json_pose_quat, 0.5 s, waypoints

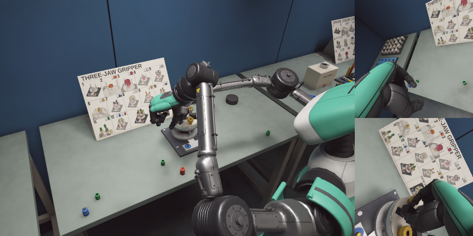R 656 27 149, 6 -23 -97, 100 9 5, 5, tips 18 33 124, 18 60 126, 6 45 62, -10 43 56, -22 41 50. L 520 280 332, 0 0 -100, -94 -34 0, 15, tips 15 -26 124, 15 -68 126, 6 -43 74, -10 -40 66, -22 -39 60. Base. Camera 107 734 840, 49 -61 -62, -77 -64 2
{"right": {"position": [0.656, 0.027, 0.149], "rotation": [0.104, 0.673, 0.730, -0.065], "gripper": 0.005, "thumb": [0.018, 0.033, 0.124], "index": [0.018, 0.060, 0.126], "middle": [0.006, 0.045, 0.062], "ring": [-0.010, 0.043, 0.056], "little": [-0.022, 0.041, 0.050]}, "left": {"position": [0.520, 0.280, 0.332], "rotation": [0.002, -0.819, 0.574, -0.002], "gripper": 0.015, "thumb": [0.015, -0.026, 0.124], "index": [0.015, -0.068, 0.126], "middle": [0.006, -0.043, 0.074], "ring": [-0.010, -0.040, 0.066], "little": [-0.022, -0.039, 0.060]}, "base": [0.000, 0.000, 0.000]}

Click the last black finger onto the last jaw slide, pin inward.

{"right": {"position": [0.655, 0.028, 0.146], "rotation": [0.104, 0.671, 0.731, -0.063], "gripper": 0.000, "thumb": [0.021, 0.053, 0.117], "index": [0.019, 0.041, 0.118], "middle": [0.006, 0.044, 0.063], "little": [-0.021, 0.041, 0.051]}, "left": {"position": [0.519, 0.281, 0.332], "index": [0.016, -0.067, 0.126], "middle": [0.006, -0.044, 0.074], "little": [-0.021, -0.039, 0.059]}, "base": [0.001, 0.001, -0.001]}
